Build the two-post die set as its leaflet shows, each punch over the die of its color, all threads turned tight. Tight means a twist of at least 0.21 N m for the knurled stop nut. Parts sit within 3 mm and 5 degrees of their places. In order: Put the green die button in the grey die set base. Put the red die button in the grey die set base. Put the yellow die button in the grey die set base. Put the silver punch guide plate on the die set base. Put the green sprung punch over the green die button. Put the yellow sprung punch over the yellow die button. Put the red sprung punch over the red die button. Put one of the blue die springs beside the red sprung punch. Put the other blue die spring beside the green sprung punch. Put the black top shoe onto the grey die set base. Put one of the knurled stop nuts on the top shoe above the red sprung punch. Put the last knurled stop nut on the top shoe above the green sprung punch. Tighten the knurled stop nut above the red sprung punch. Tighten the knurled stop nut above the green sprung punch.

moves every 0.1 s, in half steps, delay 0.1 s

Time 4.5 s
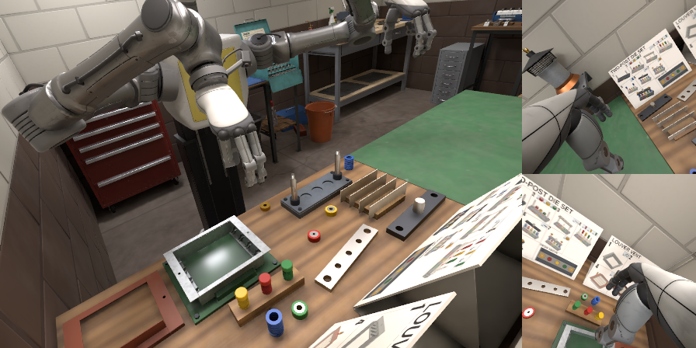C532 R484568357499600501538501408067t512511634i526596635m506592635r490544572e388538380 L588544453500600500441500581072t511493634i526405636m506405635r489457571e586539549

R535588445497532499500t500503500i500489500m500495500 Lt500487500i499507500m500507499r500499498
R535588445497532499500t500502500i500495500m500496500 Lt500499500i500501500m500501500r500499500
R534590447497532499500t500501500i500495500e562550503 Lt500491500i500505500m500505500r500500499
R533592450497532499500t500503500i500499500m500497500r500500499e568550506 Lt499505500i500498500m500498501r500500501
R530594452497532499500t501513498i499494499m500493498r500500497e570548510 Li500498500
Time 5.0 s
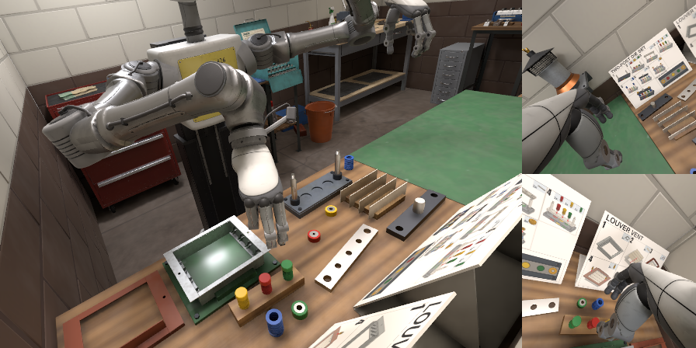C532 R494591343499600501511501401050t513518634i526584635m506583635r490544572e403548379 L588544453500600500441500581058t513485634i525411636m506411635r489456570e586539549

R528594453497530499500t500499500i500500501m500499500r499500500e572546513 L498498501r500500501
R523594457497528499500t500498500i500499500r500500501e564546517
R520590463497524499500e561542519
R512576474497518499500e551538517
R504560487497512499500
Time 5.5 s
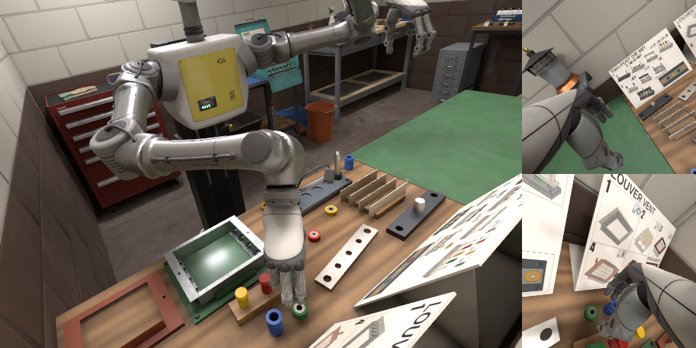C532 R501615331499600501487501401046t513519634i525582635m506582635r489544571e418559383 L589544453500600500441500581066t512490634i525408636m506408636r489456571e586539549

R498546496
R498536501499502498500
R496520502
R498508501
hold
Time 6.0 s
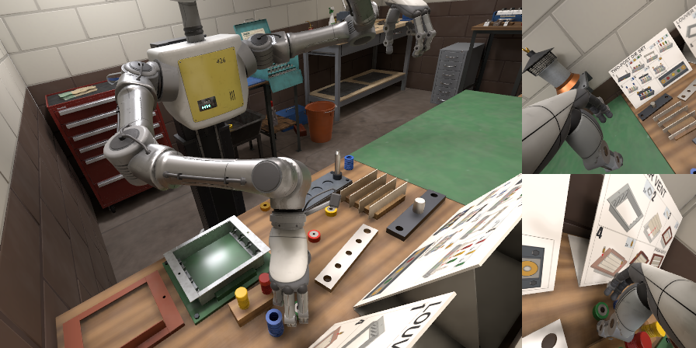C532 R501625330500600500483500401046t513519634i525582635m506582635r490544571e422565384 L589544453500600500441500581066t512490634i525408636m506408636r489456571e586539549

hold
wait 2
R495496503 L495496503
hold
R495496503 L495496503
hold
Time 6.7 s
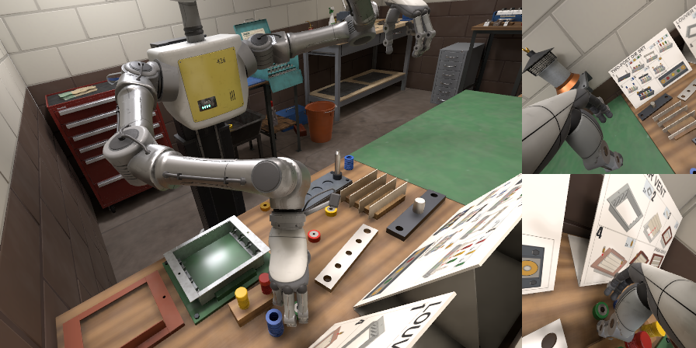C532 R501625330500600500483500401047t513519634i525582635m506582635r490544571e422565384 L588544453500600500441500581066t512490634i525408636m506408636r489456571e586539550

hold
R498500501
R498510501t501503500i500497500m500496500
R497520499t501505500i500496500m500495500
R496524500i500496500
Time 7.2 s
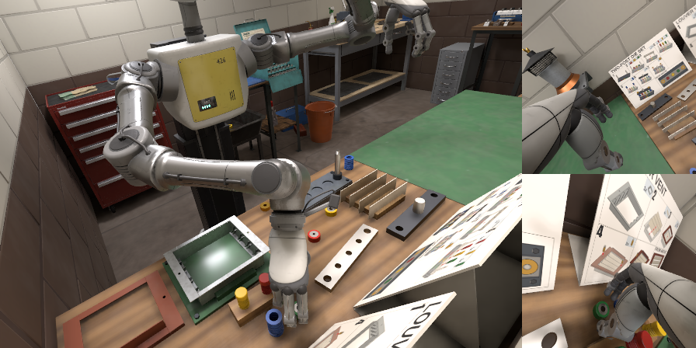C532 R501626330500600500483500401044t514520634i525580635m506580635r490544571e422565384 L588544453500600500441500581066t512490634i525408636m506408636r489456571e586539550

R498520501t501504500i500496500m500495500
R498510501i500496500m500495500
Rt500503500i500496500m500495500
R496498502t500503500i500496500m500495500
Ri500496500m500495500
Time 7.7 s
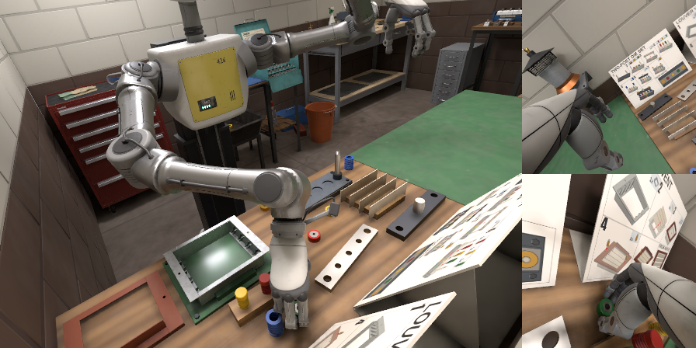C532 R501630330500600500483500401031t515526634i525574635m506572635r490544571e422567385 L588544453500600500441500581066t512490634i525408636m506408636r489456571e586539550

Rt500503500i500496500m500495500
Rt501503500i500496500m500500499
Rt500499500i500496500
R498496501t500505499i500499499m500496498
R499486503500498500500t501515496i499494498m500491497r500500497
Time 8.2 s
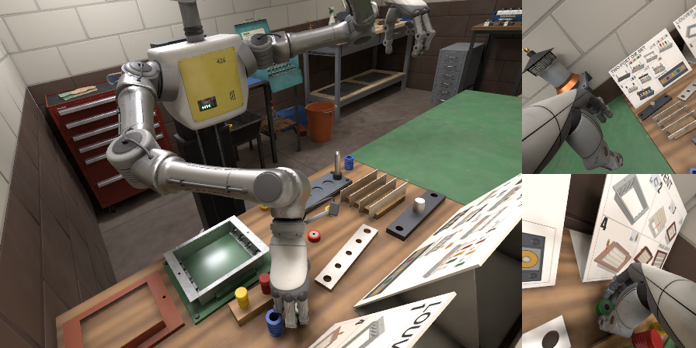C532 R501630330500600500483500401028t515526634i526570636m506570635r490544571e422567385 L588544453500600500441500581066t512490634i525408636m506408636r489456571e586539550

R501472506500494500500t501517496m500491498
R513452516500486500500t501518495i499492498m500491497r500500497
R526436530500476500500t501519495m500490497r500500497
R536430545500468500500t502521494i498490497m500489496r500500497
R540436558500464500500t502524493i498489497m499487495r500500497
